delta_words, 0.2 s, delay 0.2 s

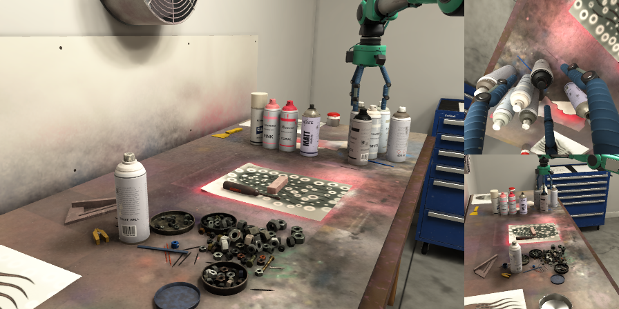R 440 233 1311, 0 100 -1, -67 0 -74, 107. Camera 433, 0 29 96, 100 -1 0

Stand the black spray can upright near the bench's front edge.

R down 48 away 1 tipaway 0
